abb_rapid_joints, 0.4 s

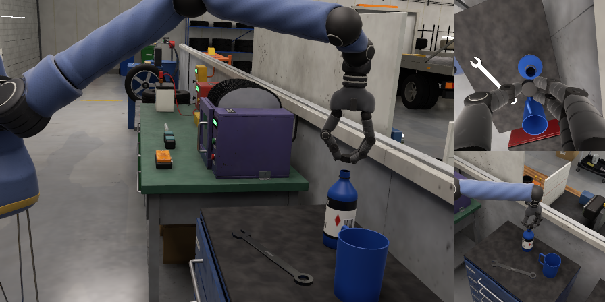R joints 138 34 102 64 68 52 -128, 499 -1027 1171, 1 0 -100, 39 -92 1, 19, tips 0 -24 175, 15 18 177, -15 18 177. Torso joints 634. Camera -655 -1427 1477, 80 54 -26, 57 -82 4
MoveAbsJ [138.1,34.1,102.5,63.9,67.6,52.1,-127.9], vmax, fine, tool0;
g_MoveTo 19.5;
Set_thumb [0.0,-24.2,175.4];
Set_index [15.2,17.5,177.3];
Set_middle [-15.2,18.0,177.4];
Set_torso [634.4];

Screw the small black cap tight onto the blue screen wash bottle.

MoveAbsJ [137.2,33.8,103.3,63.8,67.3,51.6,-127.4], vmax, fine, tool0;
g_MoveTo 4.4;
Set_thumb [0.0,-5.5,168.2];
Set_index [15.2,3.1,171.8];
Set_middle [-15.2,3.7,171.7];
